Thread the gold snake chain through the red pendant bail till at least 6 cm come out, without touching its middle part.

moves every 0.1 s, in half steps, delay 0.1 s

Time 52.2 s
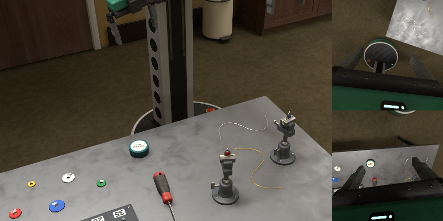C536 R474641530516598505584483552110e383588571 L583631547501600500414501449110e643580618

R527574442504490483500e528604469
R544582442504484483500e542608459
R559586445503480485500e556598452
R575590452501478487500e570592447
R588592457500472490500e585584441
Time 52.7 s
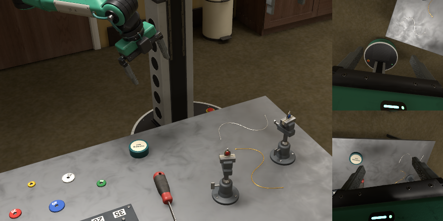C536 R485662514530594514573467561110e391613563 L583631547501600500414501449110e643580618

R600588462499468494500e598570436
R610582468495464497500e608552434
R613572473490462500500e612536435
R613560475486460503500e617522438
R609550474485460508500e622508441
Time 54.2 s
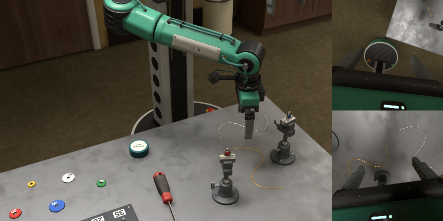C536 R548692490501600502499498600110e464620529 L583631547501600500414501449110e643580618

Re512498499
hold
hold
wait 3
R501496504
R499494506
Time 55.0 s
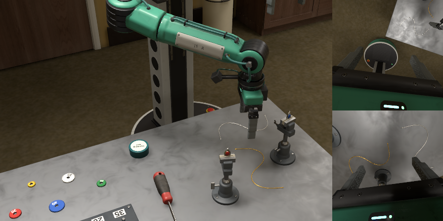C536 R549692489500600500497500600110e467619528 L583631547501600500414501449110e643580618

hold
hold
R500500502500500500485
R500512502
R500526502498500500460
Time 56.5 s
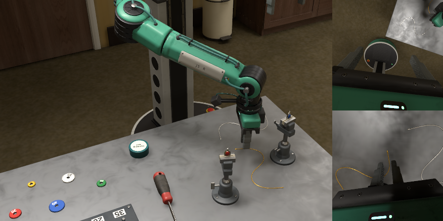C536 R549712489500600500497500600018e471628532 L583631547501600500414501449110e643580618

hold
R499500504500500498500
R499504504
R497506505500502498500
R499506504
R499506504500502498500
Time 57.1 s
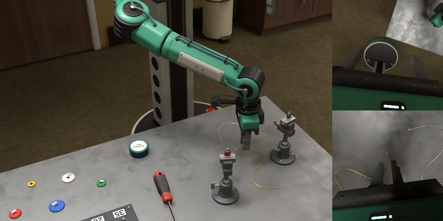C536 R549713490501600499498501600018e470629532 L583631547501600500414501449110e643580618

R499506504
R497506505500500498500e504502501
R499508502e512500499
R500508502e513502501
R501508504e513508503
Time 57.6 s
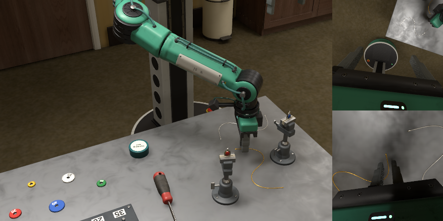C536 R549716490502600499499501600018e470629532 L583631547501600500414501449110e643580618

R499510502
R500498502
hold
R500498502
hold
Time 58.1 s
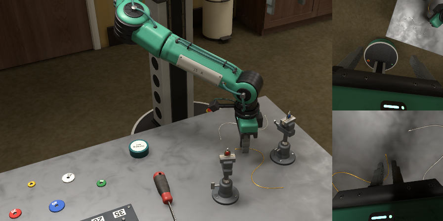C536 R549716490502600500499500600018e470630532 L583631547501600500414501449110e643580618

hold
hold
R495496503500500500500
R493496504
R495498503
R497500503
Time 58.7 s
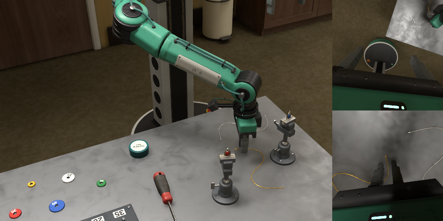C536 R548716490502600500499500600018e469630532 L583631547501600500414501449110e643580618

R499500502
R499500502500500500482
hold
hold
hold
hold
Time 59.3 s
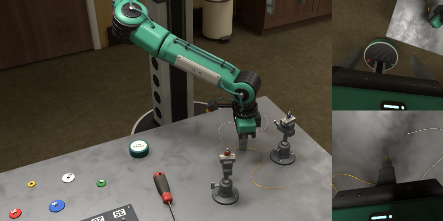C536 R548716490502600500499500600000e469630532 L583631547501600500414501449110e643580618

hold
hold
hold
hold
R500482500
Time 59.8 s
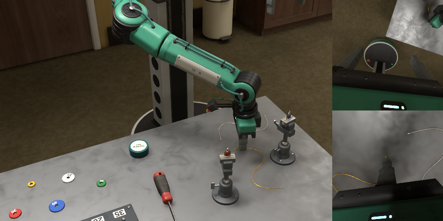C536 R548716490502600500499500600000e469630532 L583631547501600500414501449110e643580618

R500464500
R500440502
R501426504
R498418500
R495420497500504500500e491462488
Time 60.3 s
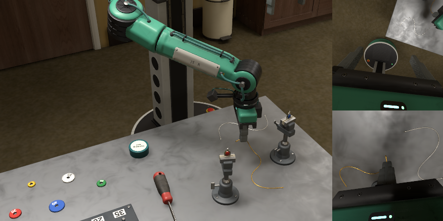C536 R548705490503600499499501600000e466625530 L583631547501600500414501449110e643580618

R492436494502520500500
R492454492504538499500
R492468494504552501500
R492472492504560501500
R490476492506562499500
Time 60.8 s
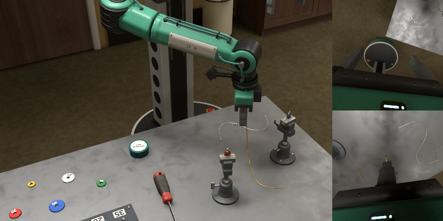C536 R546690488503600501523499597000e462619529 L583631547501600500414501449110e643580618

R490478492506562499500e500490498
R490480492504560499500e500492498
R489478490504562499500e498498500
R488482491504562499500e498500500
R489482488504562499500e498498500
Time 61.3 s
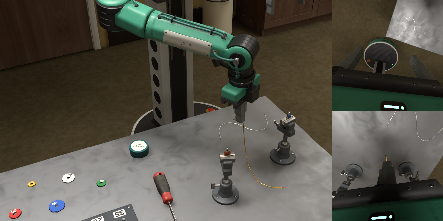C536 R543685485505600504573494569000e460617528 L583631547501600500414501449110e643580618

R489482488504562499500e498500500
R489482488504562499500e496500501
R489482488504562499500e496498501
R489484488504562499500e498498500
R489484488503560495500e492498500
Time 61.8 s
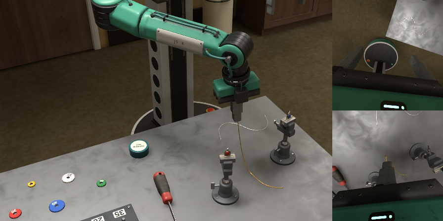C536 R540681481508600505598492517000e457616528 L583631547501600500414501449110e643580618

R489484488501560494500
R489484486501562494500
R490486486501562494500
R490486486499562494500
R490486486499562494500
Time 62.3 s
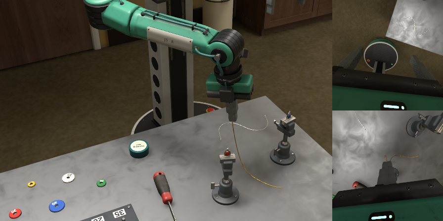C536 R537677477514599501591487461000e452616529 L583631547501600500414501449110e643580618

R489488486499562494500e492496500
R489488486499562494500
R490486486501562494500
R490488486501562494500
R490488486499562494500
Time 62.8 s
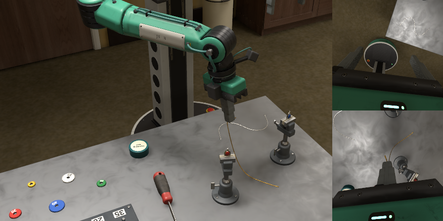C536 R534674472517598491554484417000e448616530 L583631547501600500414501449110e643580618

R492490485498560492500
R493488477500548490500e502498500
R493486471501532485500
R499486467502516483500
R501490471500504484500
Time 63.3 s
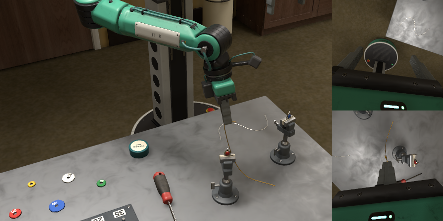C536 R532672466519597484508482402000e446615530 L583631547501600500414501449110e643580618

R502492483500498490500
R501494496
hold
hold
hold
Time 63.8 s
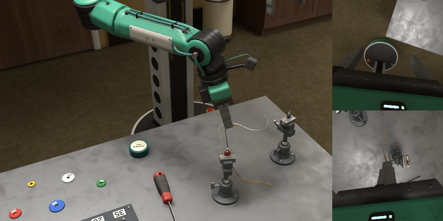C536 R532671461527595484506482402000e446616530 L583631547501600500414501449110e643580618

hold
hold
hold
hold
hold
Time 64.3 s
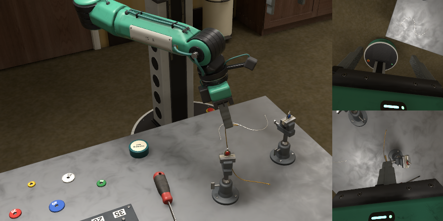C536 R532671461527595484506482402000e446616530 L583631547501600500414501449110e643580618

hold
hold
hold
hold
hold
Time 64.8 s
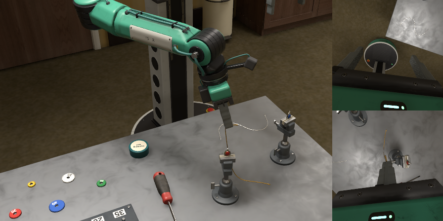C536 R532670461527595484506482402000e446616530 L583631547501600500414501449110e643580618

hold
hold
hold
hold
hold
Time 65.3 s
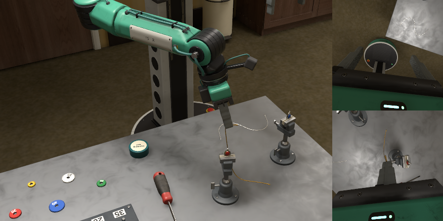C536 R532670461527595484506482402000e446616530 L583631547501600500414501449110e643580618

hold
hold
hold
hold
hold
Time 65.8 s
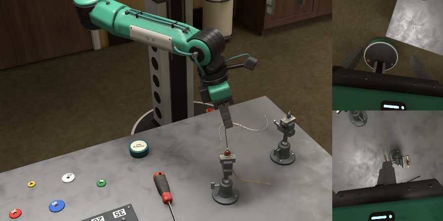C536 R532670461527595484506482402000e446616530 L583631547501600500414501449110e643580618

hold
hold
R504500489 L498500500494510499500
R504502474500502500500 L496502499487520499500
R508504463 L495502497485526499500
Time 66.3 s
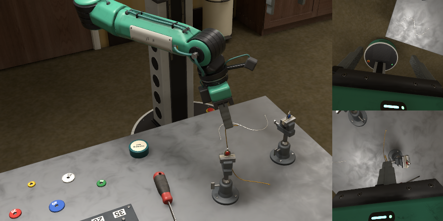C536 R532671460527595484506482402000e447616530 L583631546501600498413500451110e643580619

R508504457500502500500 L495502495483530498500
R506502454 L492504494481532498500
R502500454 L491504496481530498500
R501502452 L491502496481530498500
R500504455498500499500 L491502496481532498500
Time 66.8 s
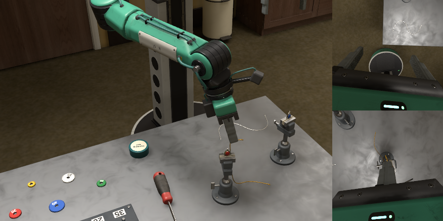C536 R534672448527595485504483402000e459616528 L581633544500598482403496477110e646581621

R497516468499498488500 L492502494481532498500
R488526482499496478500 L492502494481532498500
R472520494499498478500 L488502495481532498500
R459504501498498484500 L487502497481532498500
R461496509500500490500 L489500496481530498500
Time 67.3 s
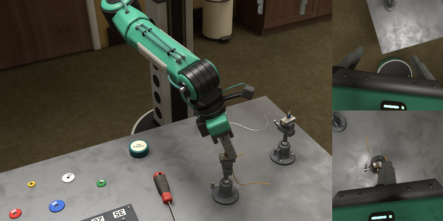C536 R531677440539591486504483402000e463620529 L579634542495594466400497508110e649584624

R469496516501504496500e462502505 L491500496481530498500
R474494519500506498500e462498503 L493502496481532498500
R480494521500506500500 L491502496481532498500
R489498523500504500500 L487500497479532499500
R497502521 L487500497481532498500
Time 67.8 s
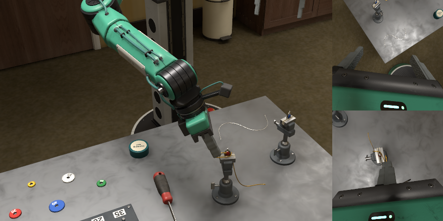C536 R523677442542589484500482402000e450621530 L576635540485588454407504536110e653589628

R499498515 L491500498484526500500
L494500499487520499500
L498500500492512500500
hold
hold
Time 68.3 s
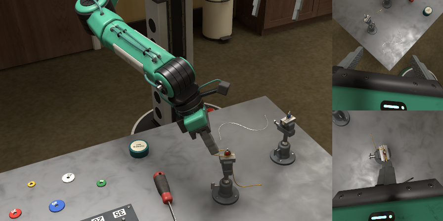C536 R522677445542589484500482402000e447621531 L573635539476581447417511555110e655592631

L499498504
hold
hold
hold
hold
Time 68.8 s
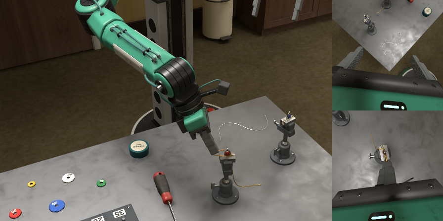C536 R522677445542589484500482402000e447621531 L573635539475581447417511555110e655593631

hold
hold
hold
hold
hold
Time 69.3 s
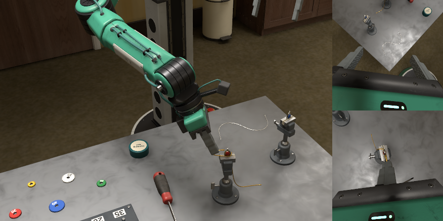C536 R522677445542589484500482402000e447621531 L573635539475581447417511555110e655593631

hold
R503494503
R505492503
hold
R503496503
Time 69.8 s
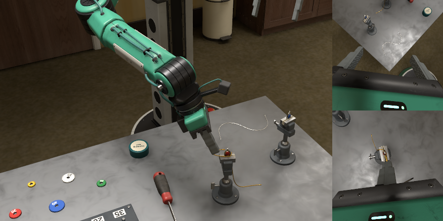C536 R523677445542589484500482402000e447621531 L573635539475581447417511555110e655593631

R503496503
R505496503
hold
R505498503
R505498503
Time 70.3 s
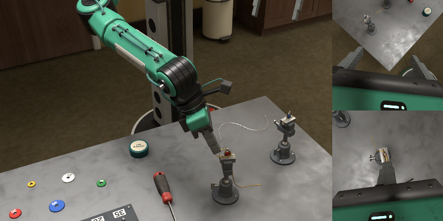C536 R523677445542589484500482402000e448621531 L573635539475581447417511555110e655593631

R505496505
R503496503
R505496503
R507498504
R507498504
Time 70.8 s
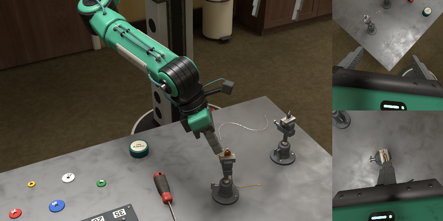C536 R525677445542589484500482402000e449621531 L573635539475581447417511555110e655593631

R507498504499498496500
R507496503500496492500
R505498503501494487500
R503500503501492485500
R503500503500490484500
